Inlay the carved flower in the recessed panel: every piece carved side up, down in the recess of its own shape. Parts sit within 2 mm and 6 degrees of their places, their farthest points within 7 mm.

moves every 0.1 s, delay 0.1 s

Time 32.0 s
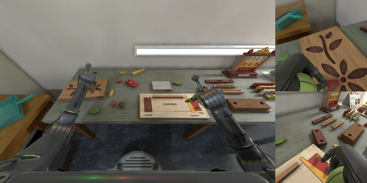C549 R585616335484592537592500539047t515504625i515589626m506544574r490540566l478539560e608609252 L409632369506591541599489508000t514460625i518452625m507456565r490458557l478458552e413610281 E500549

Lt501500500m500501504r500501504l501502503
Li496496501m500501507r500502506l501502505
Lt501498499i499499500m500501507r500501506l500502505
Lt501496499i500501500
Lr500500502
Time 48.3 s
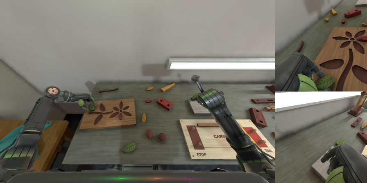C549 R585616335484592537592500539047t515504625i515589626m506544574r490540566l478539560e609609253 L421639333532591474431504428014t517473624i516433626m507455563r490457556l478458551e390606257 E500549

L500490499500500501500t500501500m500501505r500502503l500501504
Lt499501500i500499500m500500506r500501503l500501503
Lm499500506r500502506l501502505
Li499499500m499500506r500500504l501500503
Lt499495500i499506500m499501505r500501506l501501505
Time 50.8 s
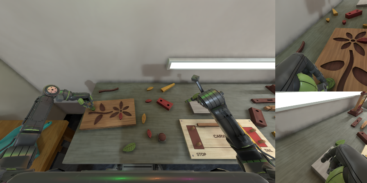C549 R585616335484592537592500539047t515504625i515589626m506544574r490540566l478539560e608609253 L421637334532591473432502427000t516460623i517448624m506456566r490460559l479460554e389606258 E500549

L494486505t499503501i499496501m500500508r500500507l500501506
L498494501
hold
hold
L505491500501499500500t500506500i499494500m500500501l500500501
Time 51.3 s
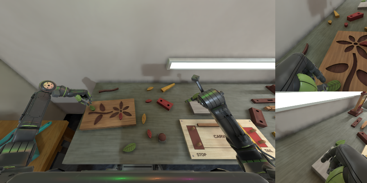C549 R585616335484592537592500539047t515504625i515589626m506544574r490540566l478539560e608609253 L419632336532591473432502427000t515462624i516444625m506457573r490460565l479461559e389603261 E500549

L512484501501497500500t500516500i499484500r500500501
L525486502500492500500
L539492504500487500500
L548497505500485500500e515517497
L552499506500484500500e519519500
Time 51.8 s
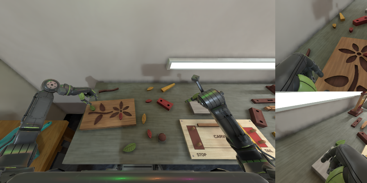C549 R585616335484592537592500539047t515504625i515589626m506544574r490540566l478539560e609609253 L429627338535591478441503419020t515477624i515429626m507457574r490460566l478461560e390605260 E500549

L553500506500483500500e522518503
L553500506500483500500e525518506
L553500506500483500500
L553499506500483500500
L553499507501483500500
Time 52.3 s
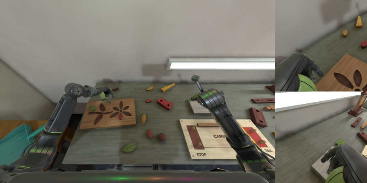C549 R585616335484592537592500539047t515504625i515589626m506544574r490540566l478539560e608609253 L459627342539591489469502405021t515478624i515428626m507457574r490460566l478461560e403615262 E500549

L553500507501483500500
L553500506500483500500
L552500506500483500500
L552500507500483500500e542502518
L552500507500483500500e531492525
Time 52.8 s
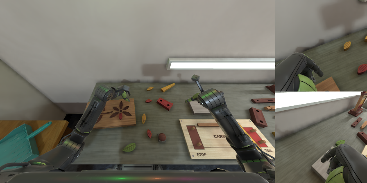C549 R585616335484592537592500539047t515504625i515589626m506544574r490540566l478539560e608609253 L489627346541591502500502400021t515478624i515428626m507457574r490460566l478461560e427623270 E500549

L548504506500484500500e524488526
L541510505501487500500e521488522
L525516503501491500500e514495510
L511518501e508501499
L503512499e503503497
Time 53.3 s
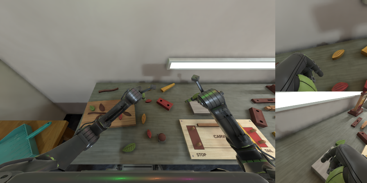C549 R585616335484592537592500539047t515504625i515589626m506544574r490540566l478539560e608609253 L512631350538592513526503403021t515478624i515428626m507457574r490460566l478461560e440618281 E500549

Le501501499
L499499499500499500500
hold
hold
hold
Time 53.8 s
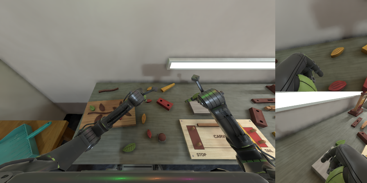C549 R585616335484592537592500539047t515504625i515589626m506544574r490540566l478539560e608609253 L513634350538592514527503404021t515478624i515428626m507457574r490460566l478461560e441619280 E500549

hold
L498499499
hold
L498499499
hold
hold
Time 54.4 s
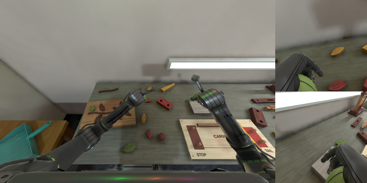C549 R585616335484592537592500539047t515504625i515589626m506544574r490540566l478539560e608609253 L513634350538592514527503404021t515478624i515428626m507457574r490460566l478461560e441619280 E500549

hold
L507502502
L515507504
L518513504500501499500
L515518503
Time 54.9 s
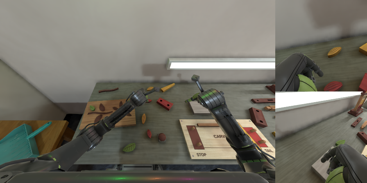C549 R585616335484592537592500539047t515504625i515589626m506544574r490540566l478539560e608609253 L517637351538592513527503404021t515478624i515428626m507457574r490460566l478461560e444619280 E500549

L508518501
L502514499
L499507499
hold
hold
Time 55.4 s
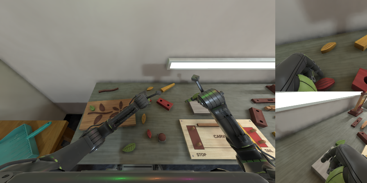C549 R585616335484592537592500539047t515504625i515589626m506544574r490540566l478539560e608609253 L521644352539591513526503404021t515478624i515428626m507457574r490460566l478461560e447620278 E500549

L499499499t500495500i500505500
hold
Lt500495500i500506500
Lt500496500i500506500
Lt500496500i500506500
Lt500496500i500506500
